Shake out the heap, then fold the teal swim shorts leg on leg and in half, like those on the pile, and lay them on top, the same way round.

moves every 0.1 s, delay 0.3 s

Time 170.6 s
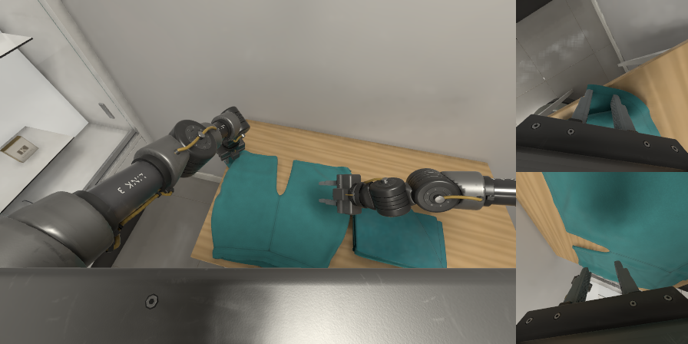C558 R551651326454577544500550413045e643573284 L469687384489598516583500556034e460589320 E500558

L500500500e500500500
L499500499e499500500
L499501500
hold
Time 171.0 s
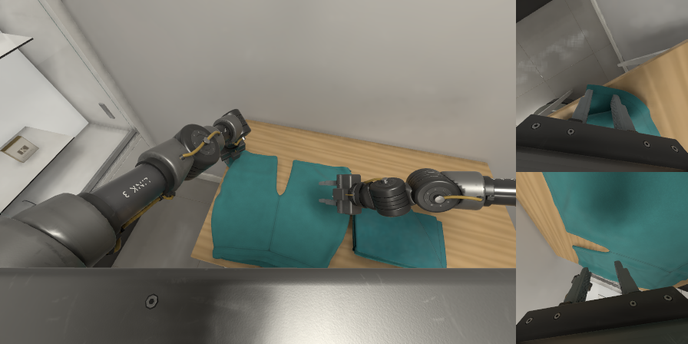C558 R551651326454577544500550413045e643573284 L469688384489598516583500556034e461590320 E500558

hold
hold
hold
hold
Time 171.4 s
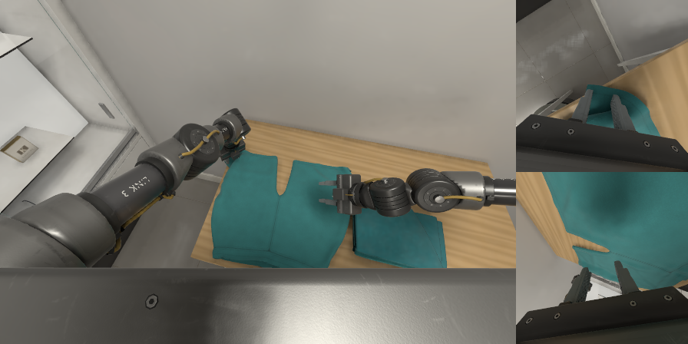C558 R551652326454577544500550413045e643573284 L469688384489598516583500555034e461590320 E500558

L499501499
L499502499
hold
hold
hold
